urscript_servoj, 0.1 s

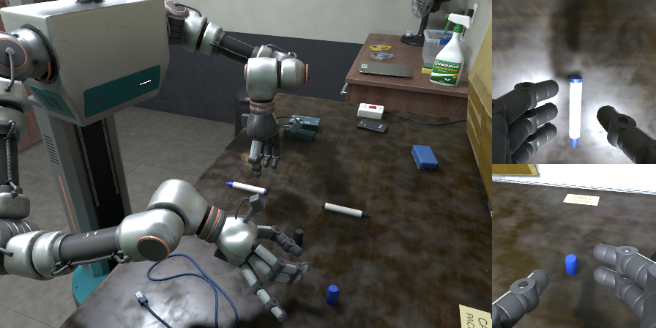R joints 32 32 -24 94 -137 46 -94, 728 -194 846, 82 37 -43, 44 -90 5, 41, tips 0 -32 145, 23 26 147, 0 26 147, -23 102 129. L joints 66 25 -64 99 -112 104 -17, 507 79 836, 6 -4 -100, 13 -99 4, 36, tips 0 31 145, 23 -23 147, 0 -23 147, -23 -23 147. Torso joints 593. Base. Camera 910 -650 1340, -45 73 -52, 85 53 1
servoj([0.5549, 0.5616, -0.4123, 1.6429, -2.3914, 0.8069, -1.6432]) # right
rq_move(172) # right
set_thumb([0.000, -0.032, 0.145]) # right
set_index([0.023, 0.026, 0.147]) # right
set_middle([0.000, 0.026, 0.147]) # right
set_ring([-0.023, 0.102, 0.129]) # right
servoj([1.1547, 0.4382, -1.1184, 1.7291, -1.9568, 1.8166, -0.3020]) # left
rq_move(182) # left
set_thumb([0.000, 0.031, 0.145]) # left
set_index([0.023, -0.023, 0.147]) # left
set_middle([0.000, -0.023, 0.147]) # left
set_ring([-0.023, -0.023, 0.147]) # left
set_torso([0.593])
set_base([0.000, 0.000, 0.0000])

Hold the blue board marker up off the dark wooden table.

servoj([0.5550, 0.4887, -0.4282, 1.5879, -2.5331, 0.7697, -1.6131]) # right
rq_move(179) # right
set_thumb([0.000, -0.030, 0.144]) # right
set_index([0.023, 0.024, 0.146]) # right
set_middle([0.000, 0.024, 0.146]) # right
set_ring([-0.023, 0.102, 0.130]) # right
servoj([1.1798, 0.4108, -1.1853, 1.6586, -1.9260, 1.7948, -0.2656]) # left
rq_move(192) # left
set_thumb([0.000, 0.028, 0.145]) # left
set_index([0.023, -0.021, 0.146]) # left
set_middle([0.000, -0.021, 0.146]) # left
set_ring([-0.023, -0.021, 0.146]) # left
set_base([0.000, 0.000, -0.0001])
